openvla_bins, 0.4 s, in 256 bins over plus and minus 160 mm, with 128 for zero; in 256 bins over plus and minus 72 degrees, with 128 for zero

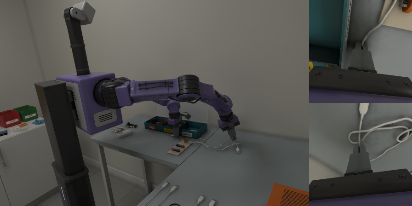R 423 184 1146, 38 85 35, -92 40 2, 2. L 136 203 1321, 12 96 26, -60 28 -75, 2. Base. Camera 573, -12 -96 -26

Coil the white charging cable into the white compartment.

154 128 107 138 139 129 0 128 128 128 128 128 128 0 128 128 128
